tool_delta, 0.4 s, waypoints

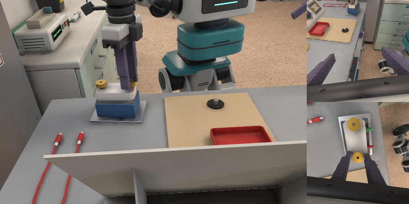R -86 344 638, 0 100 0, 37 0 93, 37. L 466 262 806, -81 56 -18, -28 -9 96, 128. Camera 449, -3 55 84, 100 6 0

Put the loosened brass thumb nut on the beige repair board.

R500500501500500526485 L500500500
